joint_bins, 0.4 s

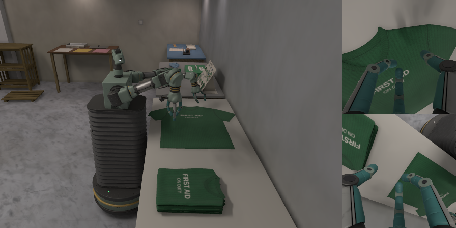R joints 111 -8 75 87 16 138 -47, 437 -449 323, 0 0 -100, 0 100 0, 43, tips 0 -60 147, 12 7 147, -12 7 147. L joints 86 37 -83 63 111 -89 -124, 682 297 90, 27 -12 -95, 96 11 26, 42, tips 0 60 147, 12 -7 147, -12 -7 147. Torso joints 301. Base. Camera 393 -1780 983, 2 90 -44, 100 -1 2

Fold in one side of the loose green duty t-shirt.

128 128 128 128 128 128 128 77 128 128 128 128 128 128 128 128 128 133 122 124 119 124 118 120 75 128 128 128 128 128 128 128 128 128 128 128 128 128
